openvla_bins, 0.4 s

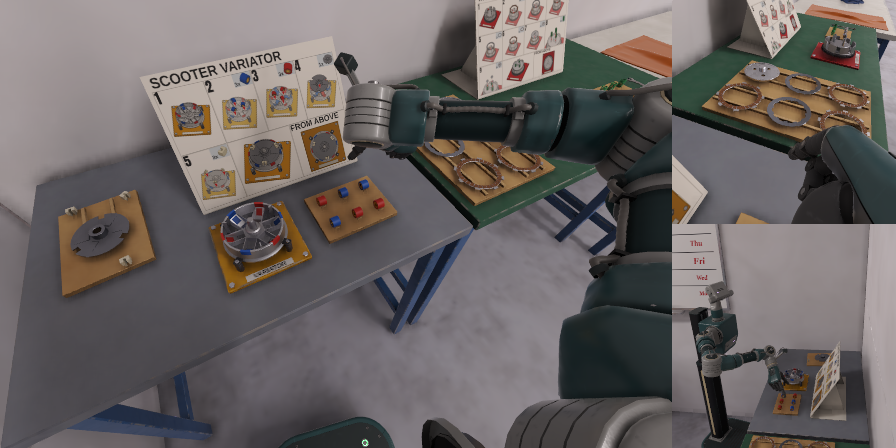R 86 -162 624, -23 19 95, 88 -38 29, 72, tips 15 -12 123, 15 105 124, 6 44 75, -10 40 67, -21 39 60. Base. Camera 555, 0 -61 -80

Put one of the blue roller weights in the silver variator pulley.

122 157 158 128 128 129 123 128 141 129 128 115 129 128 128 128 128 128 128 128 128 128 128 128 128
